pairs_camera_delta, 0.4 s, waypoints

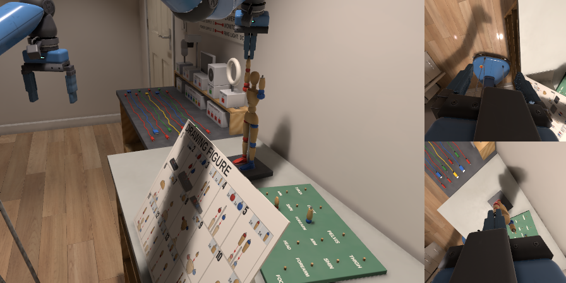R 112 -266 1002, -1 77 63, 100 6 -6, 6. L -422 -118 874, -3 91 41, 100 3 0, 94. Base. Camera 1325, 3 -91 -41

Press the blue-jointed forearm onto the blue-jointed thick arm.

R: position x=+0 y=-4 z=-3 rotation rx=-0.3 ry=+0.0 rz=+0.1 grip=+9 | L: position x=+0 y=+0 z=+0 | base forward=+0 left=+0 turn_left=+0.0
